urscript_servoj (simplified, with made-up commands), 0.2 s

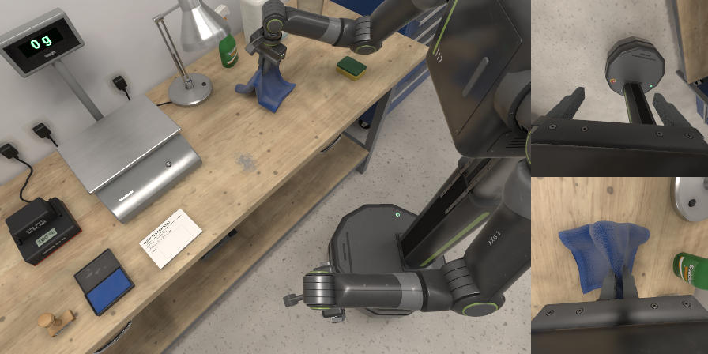R joints 17 28 97 20 -100 -50, 528 -392 1012, 23 -13 -97, 79 -55 26, 9. L joints -1 15 91 26 -106 10, 331 297 852, -27 -17 -95, 17 -98 13, 110. Torso joints 906. Camera 444 473 1743, 8 -51 -85, -100 -2 -8
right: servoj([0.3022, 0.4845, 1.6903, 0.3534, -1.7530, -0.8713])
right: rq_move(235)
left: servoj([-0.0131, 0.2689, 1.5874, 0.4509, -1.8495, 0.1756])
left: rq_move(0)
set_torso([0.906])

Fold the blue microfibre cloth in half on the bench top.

right: servoj([0.3039, 0.5113, 1.7616, 0.3260, -1.7148, -0.9354])
right: rq_move(246)
left: servoj([-0.0124, 0.2684, 1.5862, 0.4506, -1.8488, 0.1751])
